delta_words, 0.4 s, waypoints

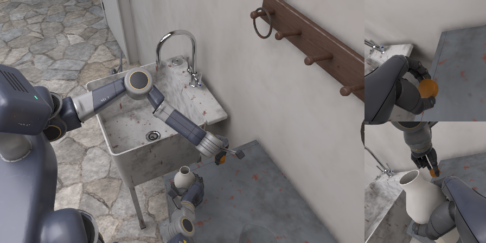R -23 978 588, -43 49 76, 87 0 49, 54, tips 16 11 124, 21 79 125, 4 82 125, -12 86 122, -27 84 109. L 124 1017 714, 0 100 -2, -39 -1 -92, 33, tips 14 -21 124, 24 -69 125, 6 -70 125, -10 -43 56, -22 -42 51. Camera 2002, -2 75 67, 100 3 0

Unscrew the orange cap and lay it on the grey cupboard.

R right 0 close 15t501544488i500479496m500488497r501493500l501495501 L right 10 down 52 away 10 cw 7 tipright 1 close 15t502482496i498510497m500508497r500500500l501501500
